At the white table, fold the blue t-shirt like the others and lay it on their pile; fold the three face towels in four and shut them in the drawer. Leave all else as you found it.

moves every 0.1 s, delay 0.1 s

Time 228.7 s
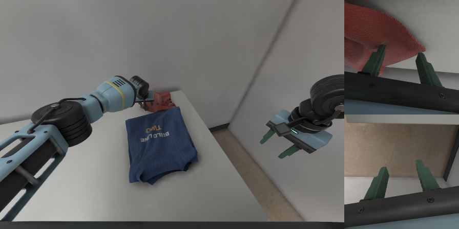C546 R584593298500600500447500584050e642544247 L459625391495590543401500489056e431561298 E500546

L500499500
hold
hold
L500506501
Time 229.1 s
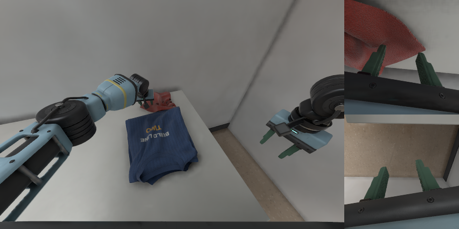C546 R584593298500600500446500584050e642544247 L459625391495591540401500488056e434560298 E500546

L501512502
L502515502
L502513502
L501508501
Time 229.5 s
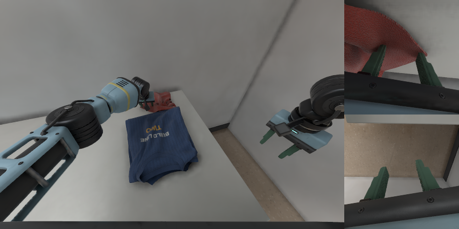C546 R584593298500600500446500584050e642544247 L459629391495591540401500488056e438562298 E500546

L501503501
hold
L500503500
hold
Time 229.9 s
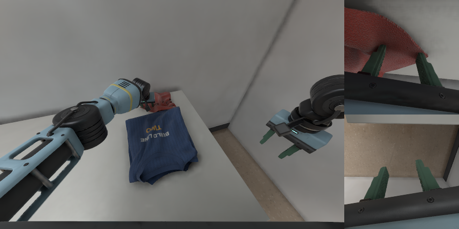C546 R584593298500600500446500584050e642544247 L459630392495591541401500488056e441563298 E500546

hold
L500503500500500500496
hold
hold
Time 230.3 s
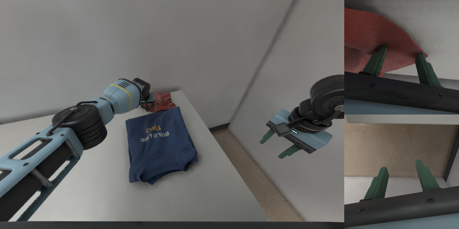C546 R584593298500600500446500584050e642544247 L459630392495591541401500488052e441563298 E500546

L500503500
L500503500500500500496
hold
L501503500
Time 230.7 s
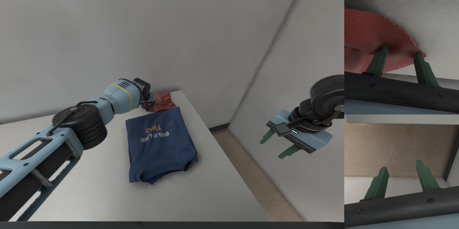C546 R584593298500600500446500584050e642544247 L459630392495591541401500488048e441563298 E500546

hold
L501503500499500500496
hold
hold
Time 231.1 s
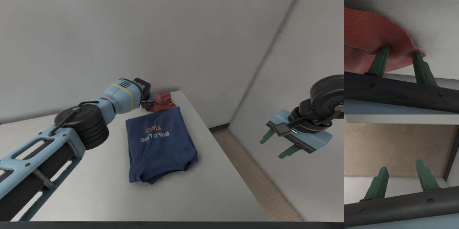C546 R584593298500600500447500584050e642544247 L460630392495591540401500488044e443563297 E500546

hold
L500503499500500499496
L501503499
L500503499500500500500
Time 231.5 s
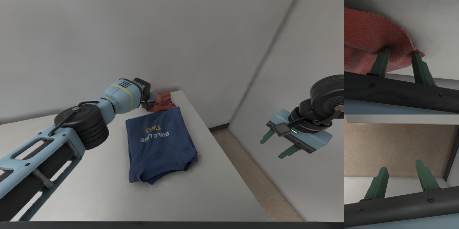C546 R584593298500600500446500584050e642544247 L460630392495591541401500488040e442563297 E500546

hold
hold
hold
L500503500499500500496
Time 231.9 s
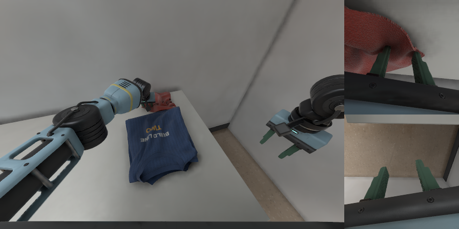C546 R584593298500600500446500584050e642544247 L460630392495591541401500488040e441563297 E500546

hold
L501503499
hold
L501503499500500500496
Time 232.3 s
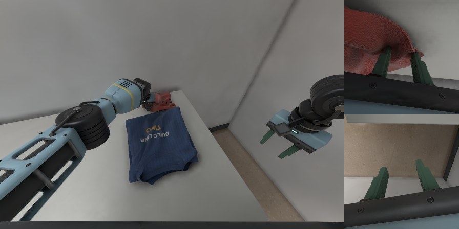C546 R584593298500600500446500584050e642544247 L460630392495591540401500488036e443563297 E500546

hold
hold
hold
L501503500500500499496
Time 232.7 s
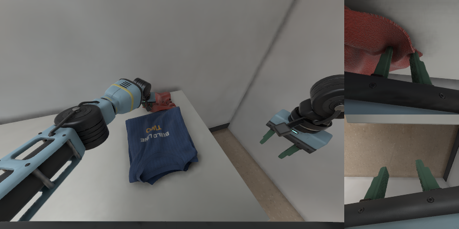C546 R584593298500600500446500584050e642544247 L460630392494591541401500488032e442563297 E500546

hold
L500503499499500500500
hold
L500503500500500500496
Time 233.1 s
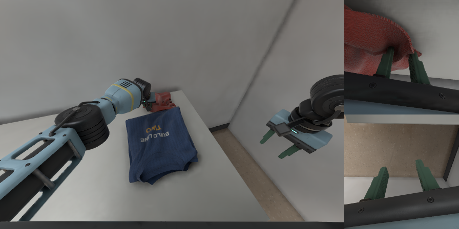C546 R584593298500600500446500584050e642544247 L460630392495591541401500488028e443563297 E500546

L501503500
hold
hold
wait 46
L500503499499500500496
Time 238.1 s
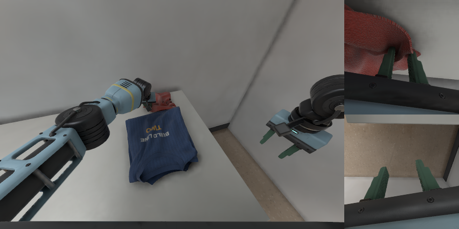C546 R584593298500600500446500584050e642544247 L461630392495591541401500488025e443563297 E500546

hold
hold
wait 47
L501503500500500500495
hold
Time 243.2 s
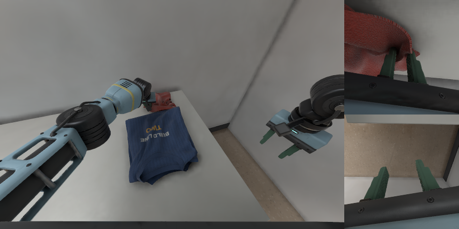C546 R584593298500600500446500584050e642544247 L461630392495591540401500488021e444563297 E500546

hold
hold
L500503499500500500492
L501503499500500500492
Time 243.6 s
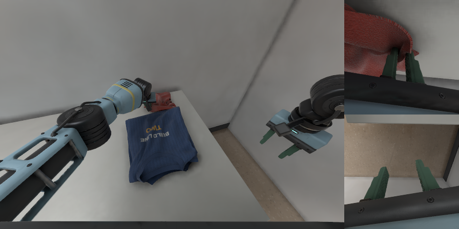C546 R584593298500600500446500584050e642544247 L461630392495591541401500488016e444563297 E500546

hold
hold
hold
L500503500
hold
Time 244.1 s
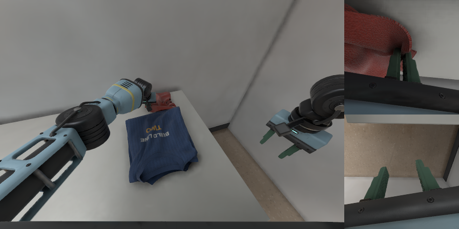C546 R584593298500600500446500584050e642544247 L461630392495591541401500488007e443563297 E500546

hold
L497500499
L493497498501500500500
L490494498502500500500
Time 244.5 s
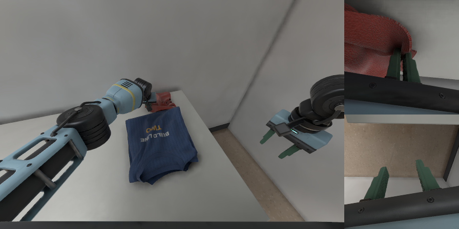C546 R584593298500600500446500584050e642544247 L461630392495591541401500488007e443563297 E500546

L490493498503500500500
L492492498503500500500e476492501
L492493498502500500500
L492492498502500500500
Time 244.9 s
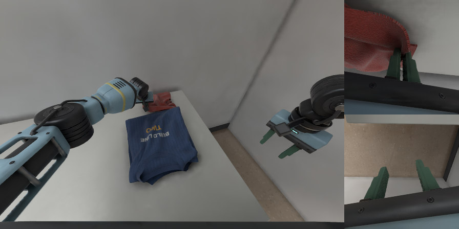C546 R584593298500600500446500584050e642544247 L457627391494589544401500487007e431561298 E500546

L490494497502500500500
L486496496
L482498495501499500500
L480499495
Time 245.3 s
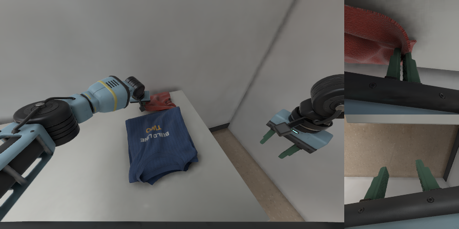C546 R584593298500600500446500584050e642544247 L452624390494588547401500487007e422559297 E500546

L479499495500498500500
L479499495500498500500
L480499494501498500500
L479499494
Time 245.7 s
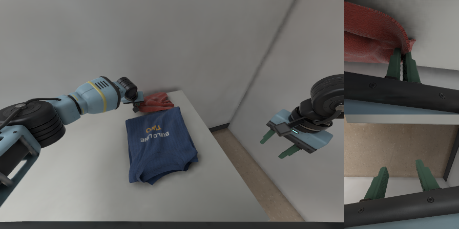C546 R584593298500600500446500584050e642544247 L444624387493588547401500485007e414558295 E500546

L479499495500499500500e482495494
L479499495500498500500
L480499495501498500500
L479500494501498500500
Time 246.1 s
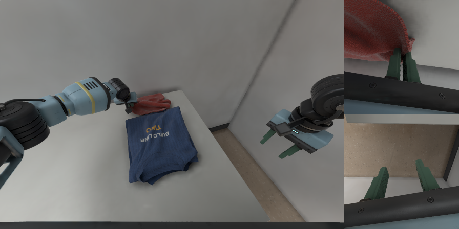C546 R584593298500600500446500584050e642544247 L435623385492587548402500483007e405557292 E500546

L478500494
L479499494500498500500
L480499494
L480499495501498501500
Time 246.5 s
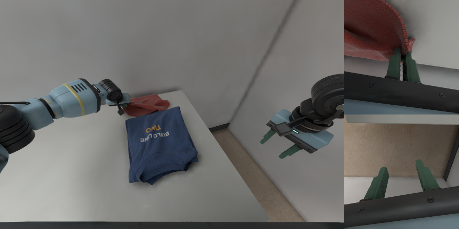C546 R584593298500600500446500584050e642544247 L426622382490587549402500480007e398556288 E500546

L479499495
L479499494501498500500
L479499494e487496492
L479499495501498500500e488495492
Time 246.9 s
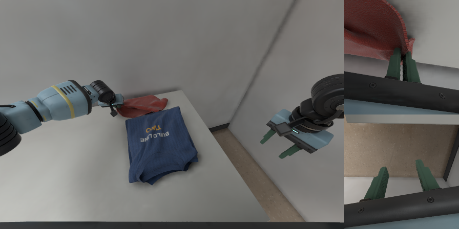C546 R584593298500600500446500584050e642544247 L416622379488586550403500477007e391556284 E500546

L480499495
L478501492500498500500
L475500491500497500500
L474501490500497500500
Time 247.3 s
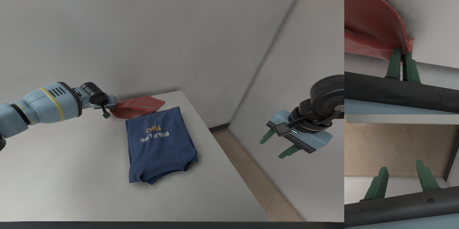C546 R584593298500600500446500584050e642544247 L408622377487586550403500475007e386555281 E500546

L474501489499497500500
L474501490499497500500
L475501490500497500500
L474501490500497500500
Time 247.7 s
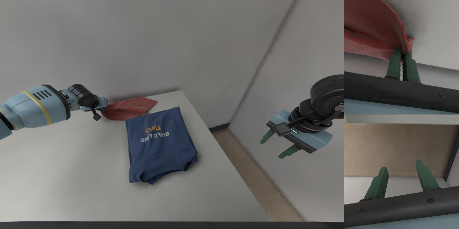C546 R584593298500600500446500584050e642544247 L397622373485586549404500471007e381555276 E500546

L474500490500497500500e488496489
L474500490500497500500e489495489
L474500490500497500500
L474501490499497500500
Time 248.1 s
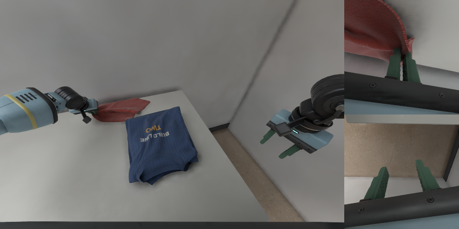C546 R584593298500600500446500584050e642544247 L386622368483586548406500467007e375554270 E500546

L474502490499497500500
L474500490500497500500
L474501489500497500500
L474501490500497500500
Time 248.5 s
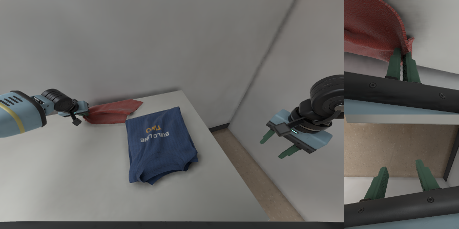C546 R584593298500600500446500584050e642544247 L375623364481586547407500463007e371554265 E500546

L476501491500497500500
L485500494
L495500498
L500500500
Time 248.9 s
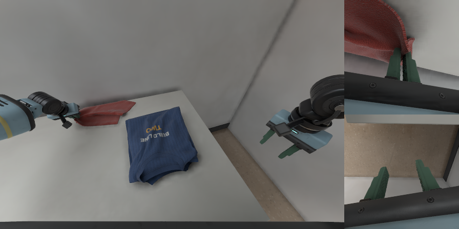C546 R584593298500600500446500584050e642544247 L366623360480586546409500460007e368554261 E500546

hold
hold
hold
B498503502
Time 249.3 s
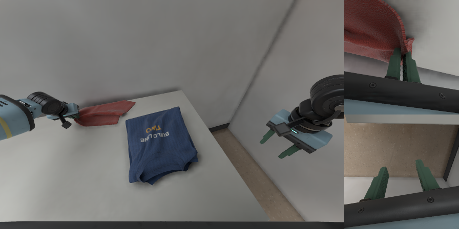C546 R584593298500600500446500584050e642544247 L366623360480586546409500460007e368554261 E500546

B494509506
B490517510
B486524513
B484529515
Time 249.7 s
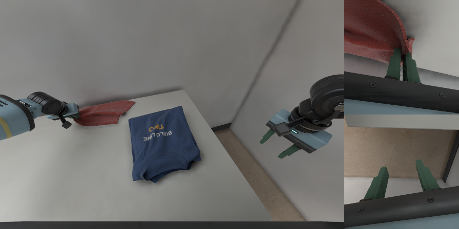C546 R584594298500600500446500584050e641544247 L365623360479586546409500460007e368554261 E500546

B481532518
B480533519
B480532519
B482530517
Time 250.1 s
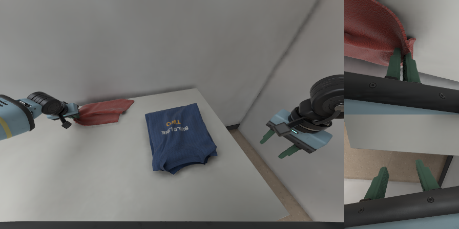C546 R584593298500600500446500584050e642544247 L366623360479586546409500460007e368554261 E500546

B484527515
B487522512
B491515509
B496508505
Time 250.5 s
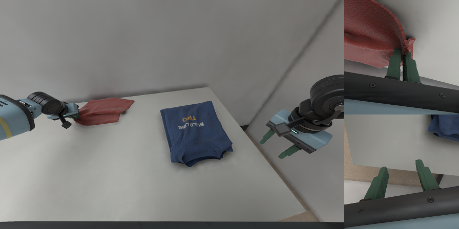C546 R585593298500600500447500585050e642544247 L366623360480586546408500460007e369554261 E500546

B497504503
B493506505
B486513510
B478520516
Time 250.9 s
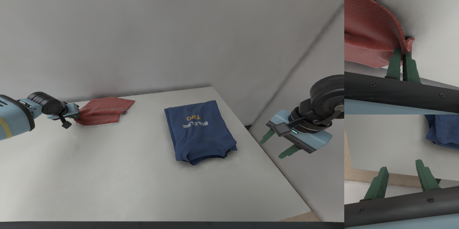C546 R584594298500600499446500584050e640544246 L365623360479586546409500460007e366554259 E500546

B471526521
B466530525
B464532527
B463533528
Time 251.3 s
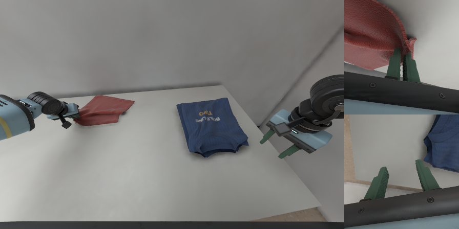C546 R584593298500600500446500584050e642544247 L366623360479586546409500459007e368554261 E500546

B464532527
B466531525
B470527522
B476521518
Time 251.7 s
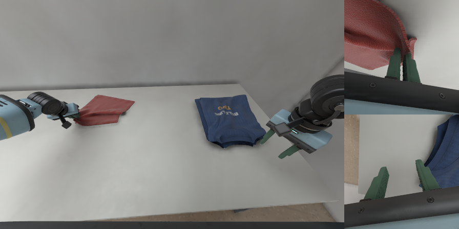C546 R584593298500600500447500584050e642544247 L366623360480586546409500460007e369554262 E500546

B483515513
B490509507
hold
hold
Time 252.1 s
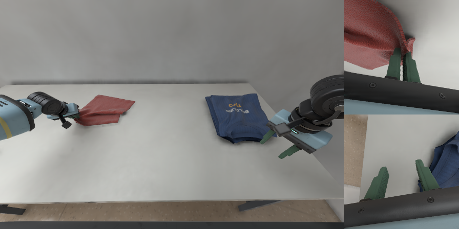C546 R584593298500600500447500585050e642544247 L366623360480586546408500460007e369554262 E500546

hold
hold
hold
hold
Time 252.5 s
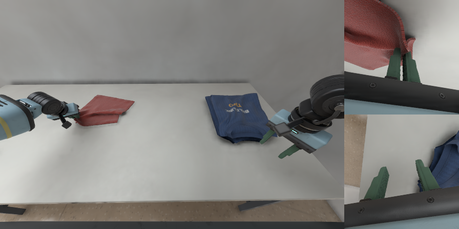C546 R584594298500600500446500584050e642544247 L366623360480586546409500460007e368554261 E500546

L501500500
L502500500
L502500500 B500501500
L502500500 B500503500
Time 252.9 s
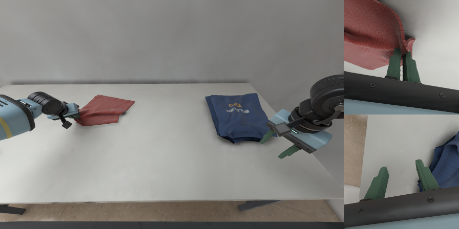C546 R584593298500600500446500584050e642544247 L366623360480586546409500460007e368554261 E500546

L503500500 B500504500
L504501500 B500504500
L505500501 B500504500
L507500501 B500505500
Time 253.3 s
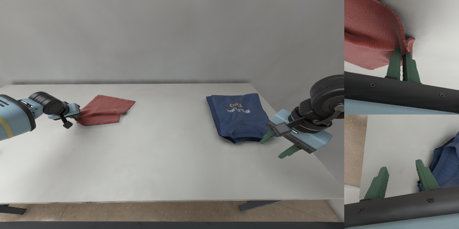C546 R584593298500600500446500584050e642544247 L367623360480586546409500460007e369554261 E500546

L507500500 B500506500
L506500500 B500507500
L506500500 B500508500
L509500500 B500508500
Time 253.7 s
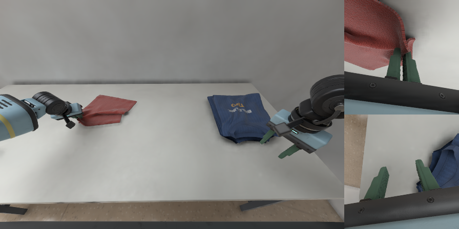C546 R584593298500600500446500584050e642544247 L370623360479586546409500460007e369555262 E500546

L510500500 B500509501
L510500501 B500509501
L510500501 B500510500
L511501500 B500511500
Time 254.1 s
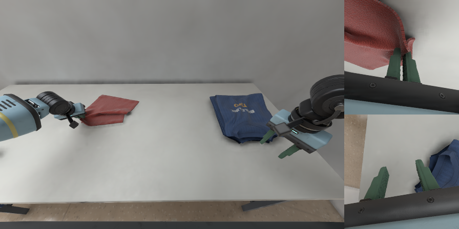C546 R584593298500600500446500584050e642544247 L374623360479586546409500459007e369555263 E500546

L512500500 B500511500
L512500501 B500512500
L513500501 B499512500
L513500500 B499513501
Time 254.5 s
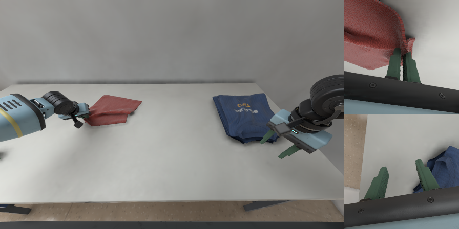C546 R584593298500600500446500584050e642544247 L379623361479586546409500460007e370555264 E500546

L513500500 B500513501
L514500501 B500514500
L516501501e504498505 B500514500
L516500501500501500500e504497506 B500515500
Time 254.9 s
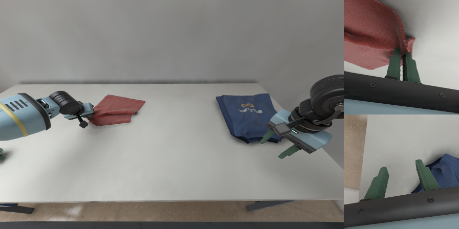C546 R584593298500600500446500584050e641544247 L386623361479586546409500460007e371555266 E500546

L515499500 B500515501
L516501500 B500516501
L517500501 B500516500
L517501501 B500516500
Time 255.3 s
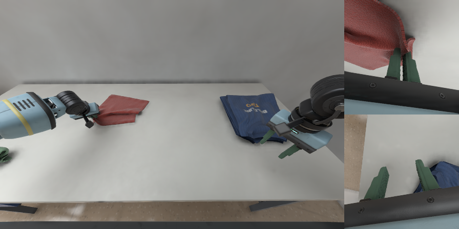C546 R584593298500600500446500584050e642544247 L392623361480586547408500460007e373555268 E500546

L517500500 B499516500
L518500500 B499517501
L518500500 B500517500
L517500501 B500517500
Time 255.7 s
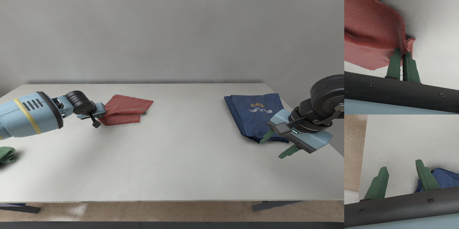C546 R584593298500600500446500584050e642544247 L399623361480586547408500460007e375556270 E500546

L518500502 B500517500
L519500501 B500518501
L518500500e507498507 B500518501
L518500500 B499518501
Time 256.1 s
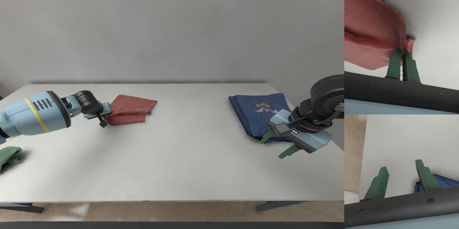C546 R584593298500600500446500584050e641544247 L407623362480586546408500460007e378557273 E500546

L518500501 B499518500
L519500500 B500518500
L519500500 B500518500
L518500501 B500518501
